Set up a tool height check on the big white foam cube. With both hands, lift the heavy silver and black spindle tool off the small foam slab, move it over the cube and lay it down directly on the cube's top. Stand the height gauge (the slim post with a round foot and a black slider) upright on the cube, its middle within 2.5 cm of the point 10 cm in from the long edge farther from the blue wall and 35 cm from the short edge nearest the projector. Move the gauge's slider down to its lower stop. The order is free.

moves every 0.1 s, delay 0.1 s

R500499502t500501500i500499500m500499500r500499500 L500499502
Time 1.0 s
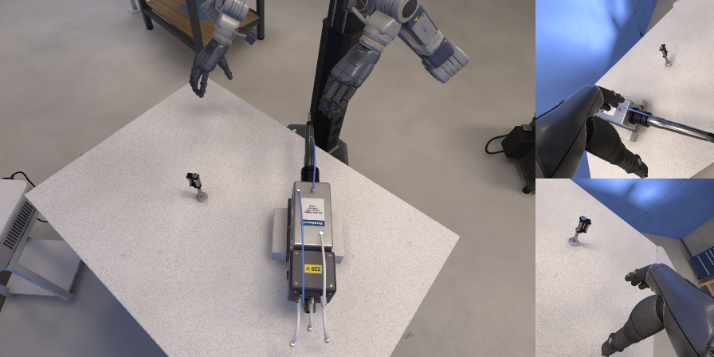C557 R461683460500600500425500434096t515488623i521606624m504606625r487607622l472604602e459667544 L548650411500600500575500567096t515512623i521394624m504394625r487393622l472396602e625649446

R507498499499502499500t500509501i500491501m500491500r500491500l500493504 L506500496501498501500
R518496495498505497500t500512501i500487501m500488500r500488500l500491505 L514501486502495503500
R529494491498508494500t500515501i500486501m500488500r500488500l501491504 L522502476504490506500
R536492489498510493500t500513500i500488500m500488500r500488500l501490504 L528503470506484509500
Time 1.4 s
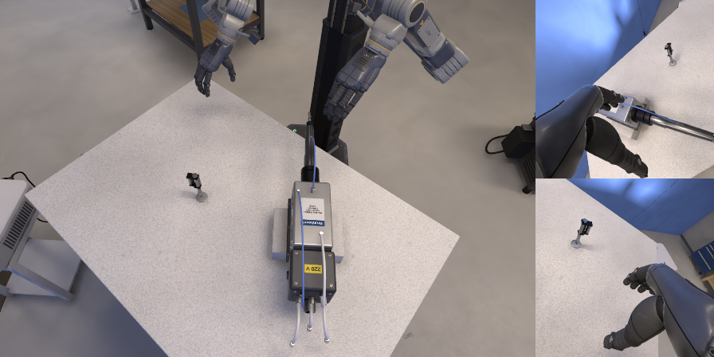C557 R467682458503600498422501438082t515498624i521594625m504596625r487596622l472597606e460667541 L551650407496600503571501571096t515512623i521394624m504394625r487393622l472396602e626650447

R541491488497512492500t500502500i500499500m500499500r500493500l500495502 L532504465509479512500e508509509
R544491487496513492500t500512500i500494500m500496500r500494500l500494502 L535504463511474514500e508507509
R546491486496514491500t500503500i500497500m500496500r500497500 L537504461511471515500e505507507
R548490485496514490500m500495500 L538505460512470516500e502506504
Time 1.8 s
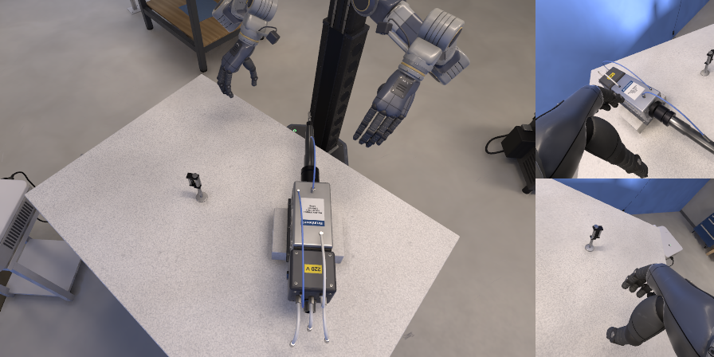C557 R486678451514599492412509453063t515510625i521586626m504590625r488587622l472588609e470665531 L565652390474596513542499591096t515512623i521394624m504394625r487393622l472396602e629654451

R549490485496514490500t500503500i500498500m500499500 L538506460512470517500e500504501
R549490485496514490500t500499500i500500499m500498500 L538505460512470516500e499500499
R548490486496514491500i500501500 L537505462512471516500e497497496
R545491487497513491500i500501500 L535505464511471515500e496495495
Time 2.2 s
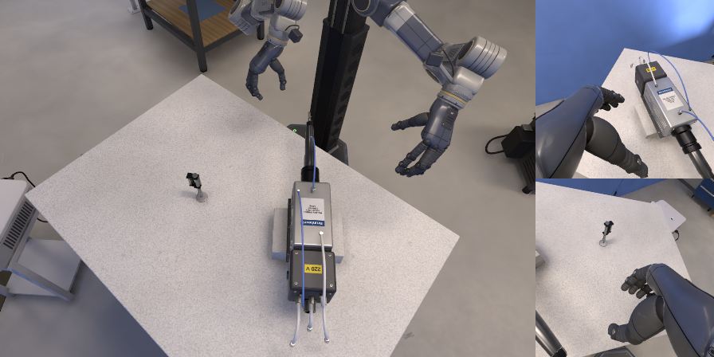C557 R508674443526595481406521473059t515511625i521583625m504586625r488585622l473587610e485661520 L581655372445583512500485599096t515512623i521394624m504394625r487393622l472396602e630656452

R541492489497512492500 L531504468510474513500e495493493
R537492490496511493500 L526503472508480511500e494490492
R530494492497509494500 L521502477505486508500
R524495494498507495500 L517500481502491504500
